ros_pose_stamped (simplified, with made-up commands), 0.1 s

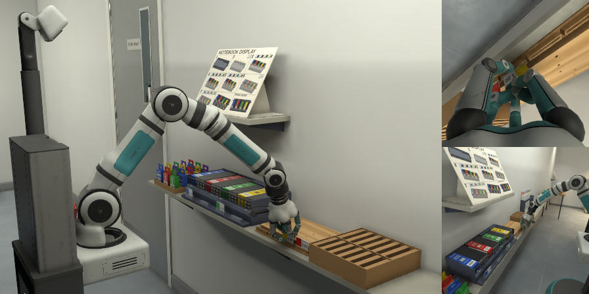R 662 -131 35, 33 10 -94, 95 -2 33, 15, tips 0 -19 145, -14 4 118, 8 11 147, -8 11 147, 20 7 92. Base. Camera -347 -1274 637, 54 82 -19, 84 -55 -2
pose: {position: {x: 0.6619, y: -0.1313, z: 0.0349}, orientation: {x: 0.699, y: 0.694, z: 0.154, w: 0.080}}
gripper: {position: 0.0145}
thumb: {thumb_x: 0.0000, thumb_y: -0.0189, thumb_z: 0.1453}
index: {index_x: -0.0137, index_y: 0.0044, index_z: 0.1178}
middle: {middle_x: 0.0076, middle_y: 0.0109, middle_z: 0.1466}
ring: {ring_x: -0.0080, ring_y: 0.0110, ring_z: 0.1473}
little: {little_x: 0.0200, little_y: 0.0072, little_z: 0.0916}
base: {forward: 0.0000, left: 0.0000, turn_left: 0.000}

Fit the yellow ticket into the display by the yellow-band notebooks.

pose: {position: {x: 0.6618, y: -0.1314, z: 0.0350}, orientation: {x: 0.699, y: 0.694, z: 0.154, w: 0.080}}
gripper: {position: 0.0104}
thumb: {thumb_x: 0.0000, thumb_y: -0.0164, thumb_z: 0.1468}
index: {index_x: -0.0169, index_y: 0.0052, index_z: 0.1133}
middle: {middle_x: 0.0061, middle_y: 0.0089, middle_z: 0.1466}
ring: {ring_x: -0.0066, ring_y: 0.0099, ring_z: 0.1472}
little: {little_x: 0.0197, little_y: 0.0068, little_z: 0.0943}
base: {forward: -0.0002, left: 0.0002, turn_left: 0.000}
